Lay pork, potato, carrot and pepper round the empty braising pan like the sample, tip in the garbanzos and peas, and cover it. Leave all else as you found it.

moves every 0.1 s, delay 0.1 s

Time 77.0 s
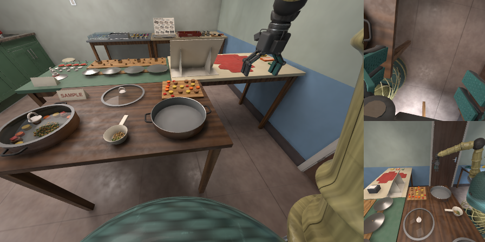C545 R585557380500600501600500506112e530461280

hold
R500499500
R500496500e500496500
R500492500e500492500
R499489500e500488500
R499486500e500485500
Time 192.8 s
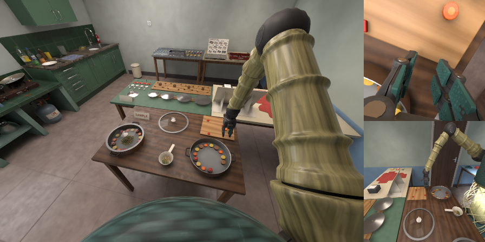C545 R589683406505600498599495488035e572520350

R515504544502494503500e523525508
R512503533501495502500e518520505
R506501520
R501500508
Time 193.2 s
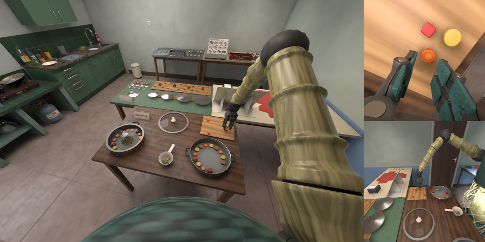C545 R596685424500600499600500497035e581531353

hold
R499499499501500500500
hold
R500505500
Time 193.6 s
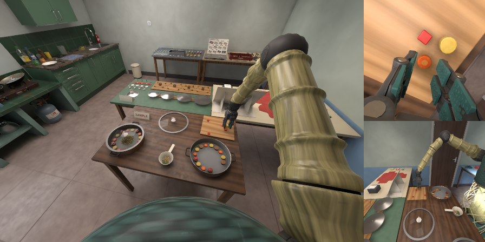C545 R597685427500600500600500497035e582532354

R500514500
R500520500
R500520500
R500514500
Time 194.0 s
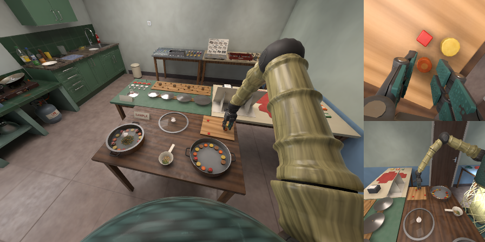C545 R597690427500600500600500497035e582536356

hold
hold
R499499499500500500488
hold
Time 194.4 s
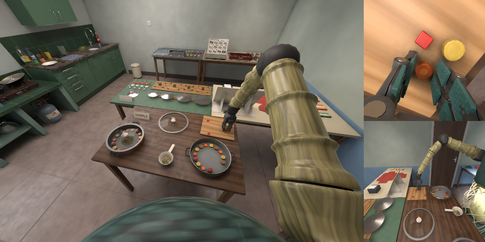C545 R597694427500600500600500497035e582539357

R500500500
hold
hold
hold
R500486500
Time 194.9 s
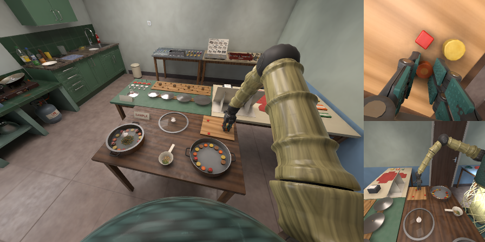C545 R597694427500600500600500497025e582539357

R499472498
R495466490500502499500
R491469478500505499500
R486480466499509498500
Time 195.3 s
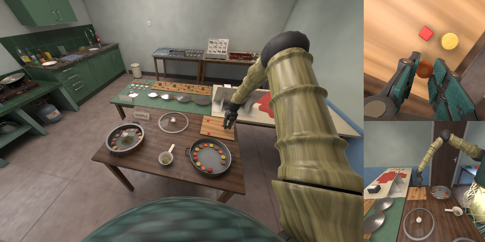C545 R595683424500600500600500495025e581531354

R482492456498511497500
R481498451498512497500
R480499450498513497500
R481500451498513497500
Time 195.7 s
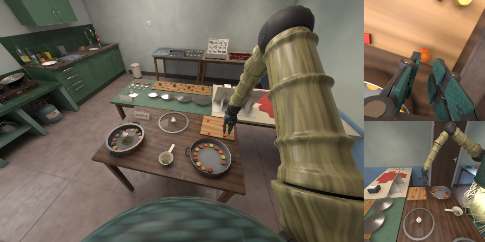C545 R588679404504600498597496478023e571518349

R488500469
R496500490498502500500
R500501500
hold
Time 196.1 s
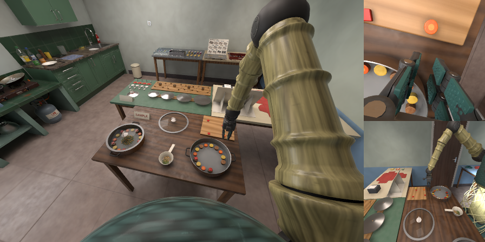C545 R584679394506600496595493469023e564513347

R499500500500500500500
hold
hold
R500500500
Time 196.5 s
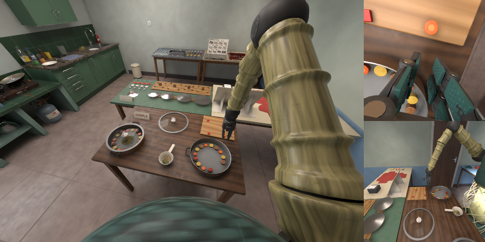C545 R584679394506600496595493469023e564513347

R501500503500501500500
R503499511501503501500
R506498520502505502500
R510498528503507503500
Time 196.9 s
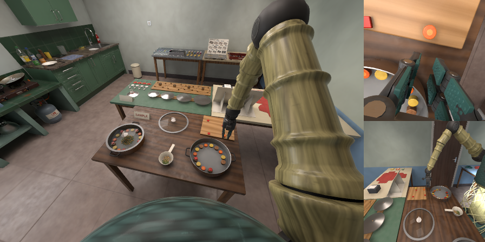C545 R585679397504600497594495466023e565514348

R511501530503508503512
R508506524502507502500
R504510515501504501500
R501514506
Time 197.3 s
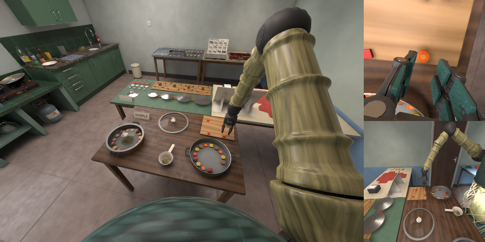C545 R589681408500600499590499456035e570519349

R500513501
R500508499501500500500
hold
hold
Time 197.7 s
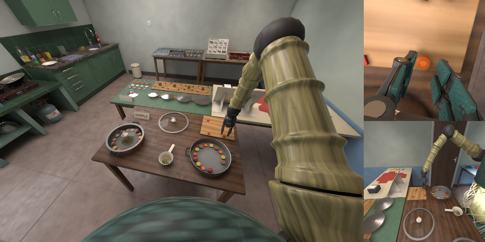C545 R589685409500600500590500456035e571523352

R499509500
R499519500
R500521500
R501517499
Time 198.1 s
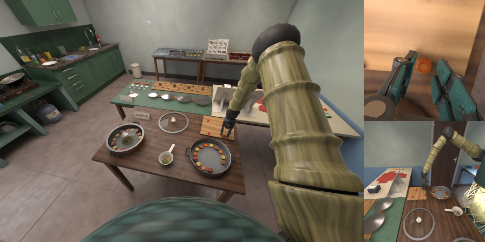C545 R589690409500600500590500456035e572527353

R500509499
hold
hold
R500500500500500500488
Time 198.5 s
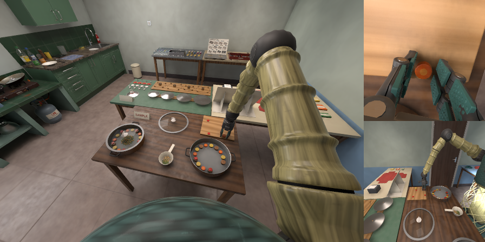C545 R589694409500600500590500456035e572530355

R500500500
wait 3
R500499500500500500497
hold
hold
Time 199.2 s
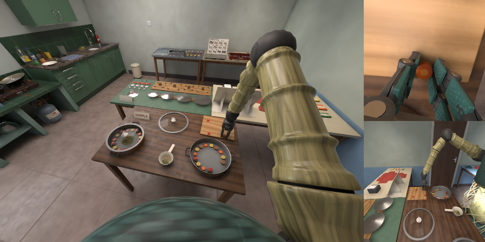C545 R589694409500600500590500456025e573530355

hold
R499487499
R499474498
R496468491500501500500
R493470482499503499500
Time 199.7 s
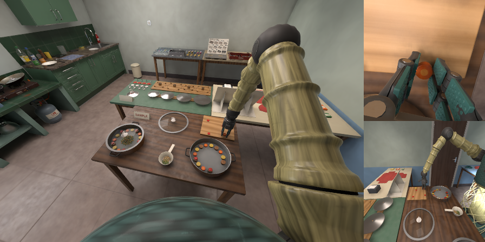C545 R589689409500600500590500456025e572526352

R489480471498504498500
R484491460497505497500
R482497455497506497500
R482498453497506497500
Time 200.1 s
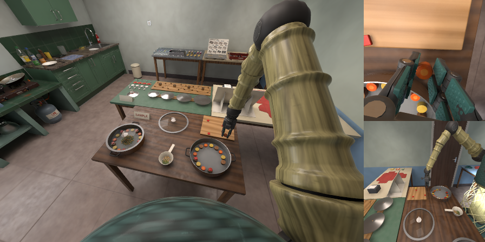C545 R585680397503600498587497451025e565514348

R482499452497506497500
R482500453497506497500
R482500453497506497500
R482500453497506498500
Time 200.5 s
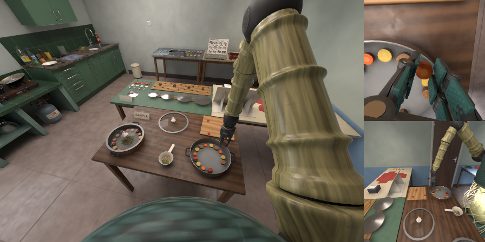C545 R577679376507600494582491443025e554509344

R482500453497505498500
R483502454497505497500
R486510459497505497500
R488520466498504498500
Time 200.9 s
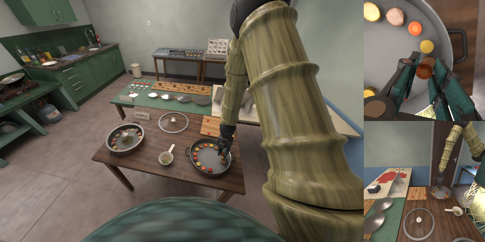C545 R569680355510599490576486437025e544506342

R494529478498503499500
R500533489
R502528495
R502519497
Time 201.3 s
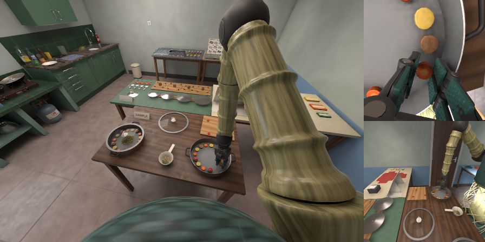C545 R567692345512598487573482434025e542516348

R501509497
hold
hold
hold
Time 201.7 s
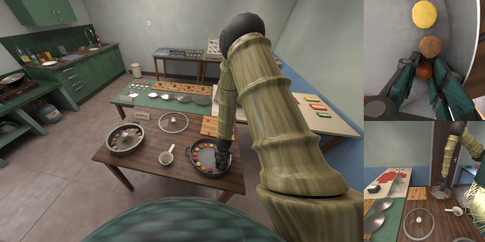C545 R567697344512598487573482434025e544521351

R500500500500500500507
hold
hold
hold
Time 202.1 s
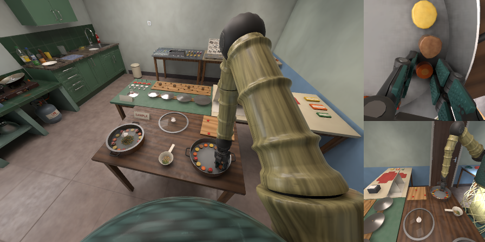C545 R567697344512598487573482434032e544521351

R499492500
R499479501
R499467505
R499461511501502500500
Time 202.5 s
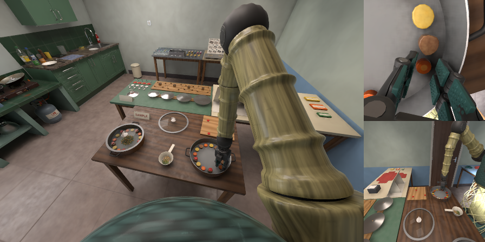C545 R567691344512598487573482434032e543517348

R503468521501504500500
R511483533501506501500
R517495543502509501500
R521501548502510501500
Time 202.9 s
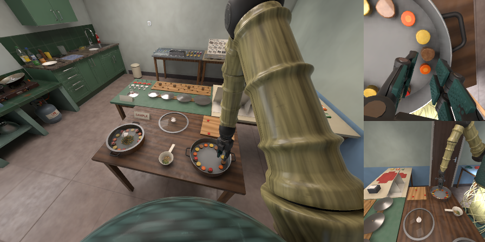C545 R570679356510599488568485428032e542506342

R521503548502510501506
R520504548503510501500
R520504549503510501500
R522504549503511500500
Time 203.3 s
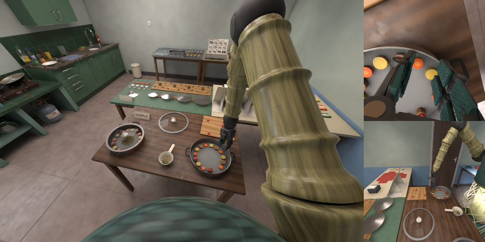C545 R579681377506599490556488418038e548511345

R522504549503511500500
R521504548504510501500
R520504548504510501500
R521503548503510500500
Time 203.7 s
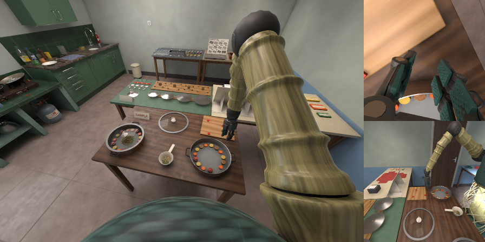C545 R588682399503600493542492410038e553520351

R521504548503510500500
R521504549504510501500
R521504549504510501500
R521503548503510501500
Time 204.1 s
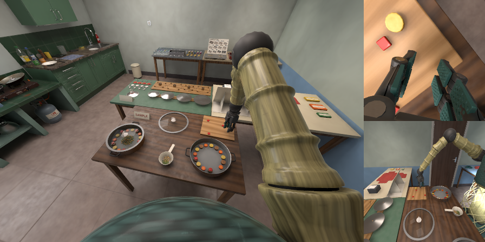C545 R598684421501600496528496404038e558532356

R518503542503509501500
R513503532503507500500
R509501519502504500500
R503500508502502500500
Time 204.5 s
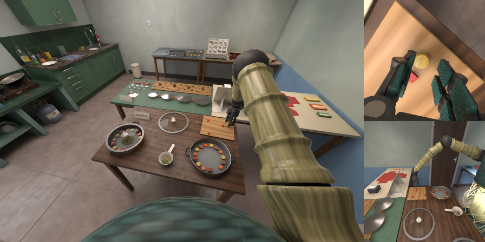C545 R604685437500600499516499401038e562544360

hold
hold
hold
R498509499
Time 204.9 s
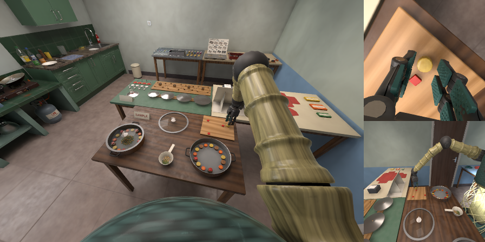C545 R605685438500600500515500401038e564545361

R498517498
R499520498
R499517499
R500509500
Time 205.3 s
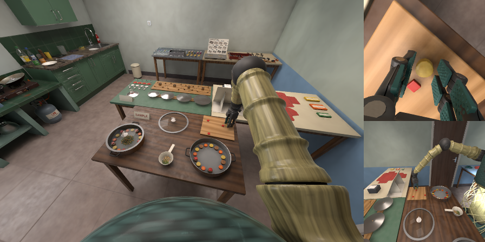C545 R604692438500600500515500401038e564549362

R500502500
hold
R499500499500500500488
hold
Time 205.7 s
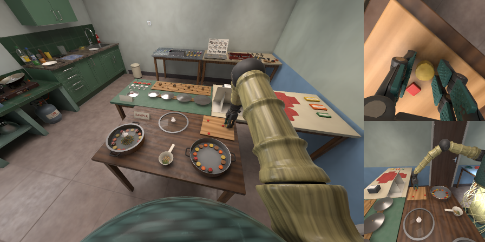C545 R605694438500600500515500401038e564551362

hold
hold
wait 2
R500486499e494492499
R499472498e492480496
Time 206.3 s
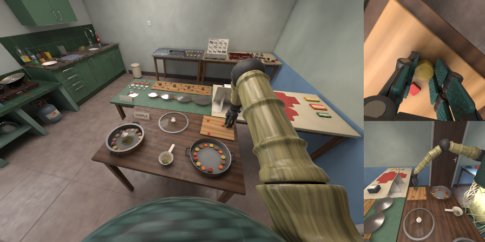C545 R604694438500600500515500401028e564551362

R495466491499500499500e491470492
R490469481e488466490
R484480469498499500500e485466489
R479491459498499500500
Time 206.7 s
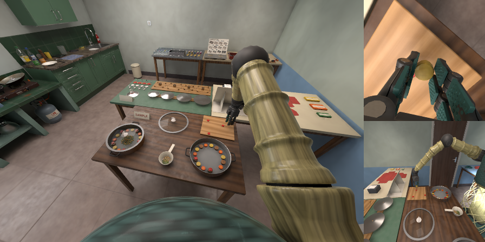C545 R603681434500600500515500401028e560539359

R477498454497499499500
R477499453497499499500
R476499452497499499500
R476499452497499500500
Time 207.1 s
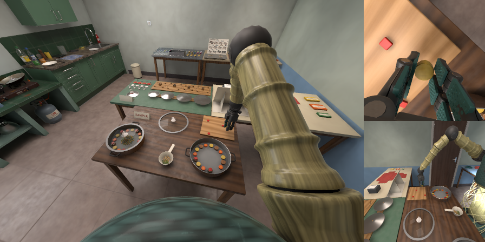C545 R593679414501600497516497401028e553527354

R476499453496500500500
R476500453496500499500
R476500452497499499500
R476499453497499500500
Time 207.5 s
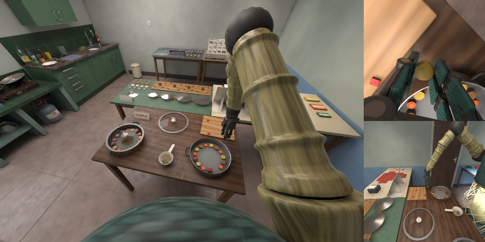C545 R583679393502600493517492402028e546518349

R477499453497499500500
R477500453497499499500
R476500453497499499500
R476499453497500500500
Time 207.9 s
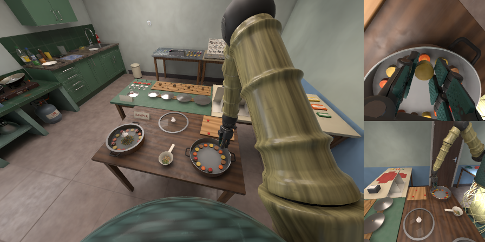C545 R573679372504599490518489402028e541510344

R477499453497500500500
R478502454497499500500
R480510457497499500500
R483518464497500500500
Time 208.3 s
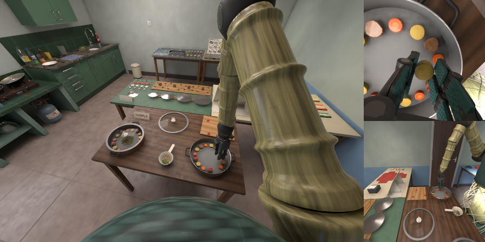C545 R563680352505599486519485403028e537506341

R490528476498500500500
R496534486
R500530492
R500520495
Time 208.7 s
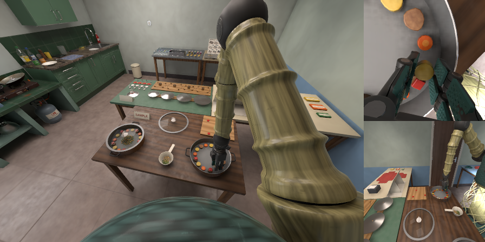C545 R558691340505599484519483403028e540515347

R500509497
R500502499
hold
hold
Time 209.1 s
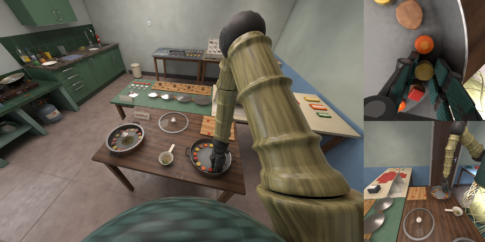C545 R558697339505599484519483403028e544520350

R500500500500500500507
hold
hold
hold
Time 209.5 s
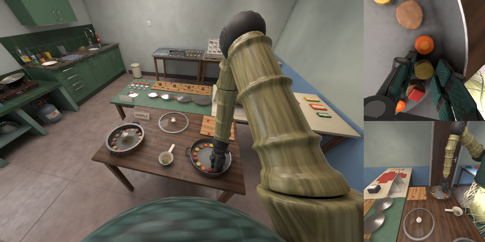C545 R558697339505599484519483403035e544520350

R500493500
R499481501
R499470507
R498466515501501500500
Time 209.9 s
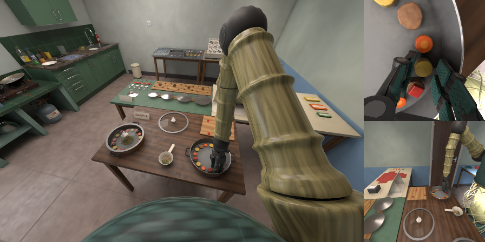C545 R558693339505599484519483403035e542516348

R498472527501502500500
R500484539502504500500
R500494547503505500494
R501499550503505500500
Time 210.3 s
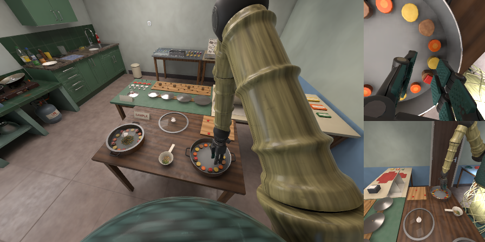C545 R558681351504599486516485402035e534507341

R501501550503504501500
R500501550504504501500
R501501550504505500500
R501501550504505500500e491516507
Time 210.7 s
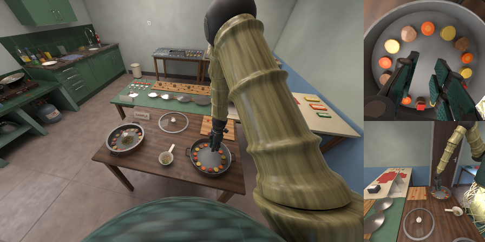C545 R558681373502599490509490401029e530512343

R501501550504505500500
R501501549504505501500
R501501549504505501500
R501501549504505500500
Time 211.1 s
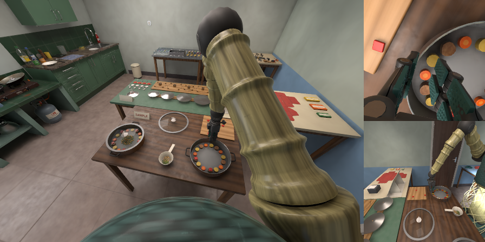C545 R558681395501600494502494400029e527519346

R500501543504504500500
R500501532503503500500
R501500519503502500500
R500500507
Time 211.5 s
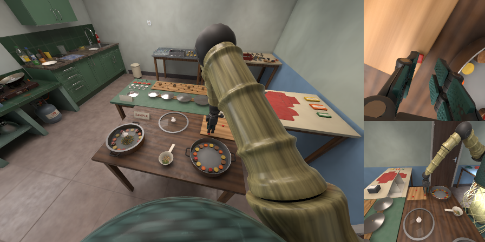C545 R558681413500600498495498400029e526527350

hold
hold
hold
R500508500500501500500
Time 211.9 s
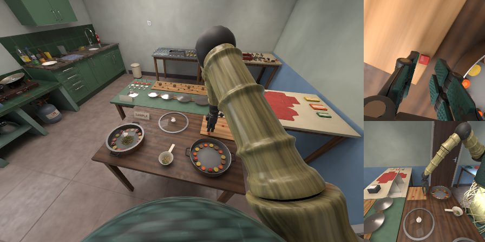C545 R558681415500600500495500400029e527528350

R500516500
R499522499
R499523500
R499520500500501500500
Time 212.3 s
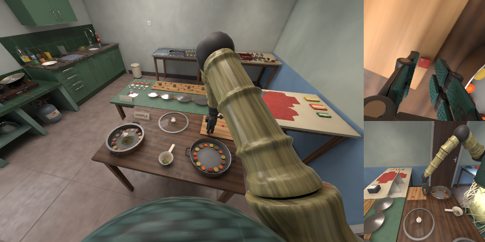C545 R558688415500600500494500400029e527532352

R500515499
R500508499
hold
hold
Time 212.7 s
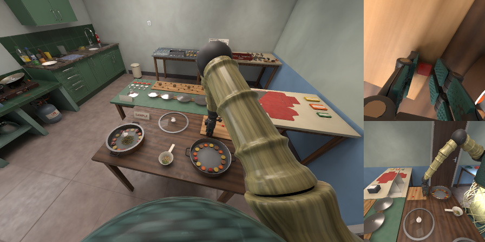C545 R558695415500600500493500400029e528537354

R500499500500500500489
hold
hold
R500500500500500500496
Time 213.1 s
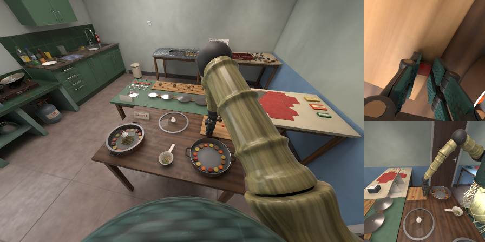C545 R558694415500600500493500400020e528537354

hold
hold
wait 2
R500487500
R499475498500499500500
